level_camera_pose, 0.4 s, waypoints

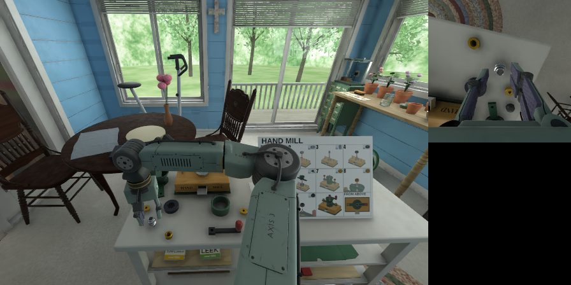R -216 496 371, 1 100 0, -97 1 -23, 43. Base. Camera 551, 0 50 87, 100 0 0
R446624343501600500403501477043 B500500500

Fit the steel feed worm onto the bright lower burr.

R446628343500600500403500477040
